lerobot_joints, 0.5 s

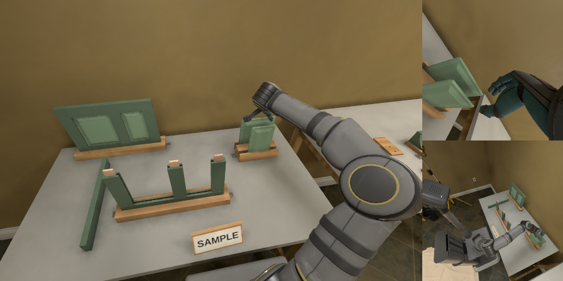R joints 71 36 81 92 95 -52 -146, 581 -181 245, 10 -47 -88, 98 -12 17, 32, tips 12 17 105, 18 61 105, 4 62 106. Torso joints 462. Base. Camera 27 138 662, 73 -13 -67, -18 -98 0
{"j1.pos": 70.8, "j2.pos": 36.4, "j3.pos": 81.0, "j4.pos": 92.4, "j5.pos": 95.1, "j6.pos": -51.8, "j7.pos": -146.3, "grip.pos": 40, "thumb_x.pos": 12.3, "thumb_y.pos": 16.7, "thumb_z.pos": 104.9, "index_x.pos": 17.7, "index_y.pos": 61.4, "index_z.pos": 105.4, "middle_x.pos": 3.9, "middle_y.pos": 62.0, "middle_z.pos": 105.8, "t1.pos": 462.4, "forward.pos": 0.0, "left.pos": 0.0, "turn_left.pos": 0.0}

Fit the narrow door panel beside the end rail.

{"j1.pos": 63.3, "j2.pos": 42.8, "j3.pos": 76.8, "j4.pos": 86.8, "j5.pos": 97.3, "j6.pos": -56.1, "j7.pos": -160.4, "grip.pos": 40, "thumb_x.pos": 12.4, "thumb_y.pos": 16.8, "thumb_z.pos": 104.9, "index_x.pos": 17.7, "index_y.pos": 61.2, "index_z.pos": 105.7, "middle_x.pos": 3.9, "middle_y.pos": 62.2, "middle_z.pos": 105.9, "t1.pos": 462.4, "forward.pos": 0.0, "left.pos": 0.0, "turn_left.pos": 0.0}
